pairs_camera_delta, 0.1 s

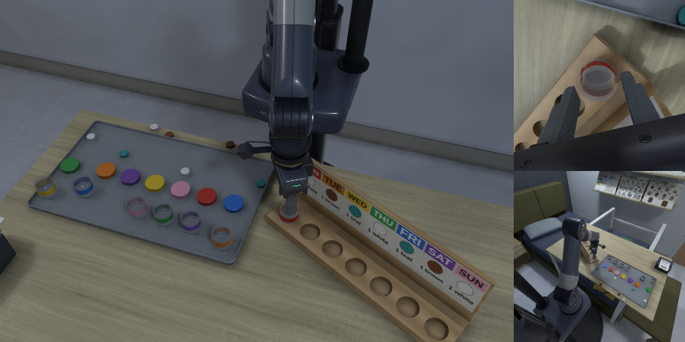R 63 59 1021, 2 68 73, -20 -72 67, 45. Base. Camera 871, -1 -68 -74

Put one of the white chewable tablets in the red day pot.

position x=-32 y=-33 z=-10 rotation rx=+0.1 ry=+1.8 rz=+2.0 | base forward=+0 left=+0 turn_left=+0.0
